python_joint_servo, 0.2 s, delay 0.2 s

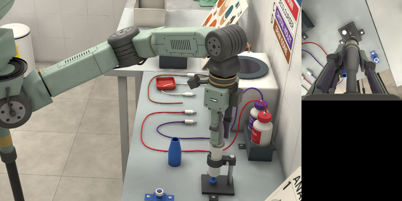R joints -34 106 74 74 78 109 158, 794 -47 174, 1 0 -100, -39 -92 0, 28. Torso joints 582. Base. Camera 769 -941 824, -13 84 -53, 99 16 0
arm.servo_j([-0.600, 1.857, 1.286, 1.299, 1.359, 1.905, 2.761])
arm.gripper.move(0.028)
torso.move(0.582)
base.move(0.000, 0.000, 0.000)

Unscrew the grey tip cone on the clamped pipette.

arm.servo_j([-0.611, 1.911, 1.351, 1.293, 1.294, 1.861, 1.863])
arm.gripper.move(0.014)
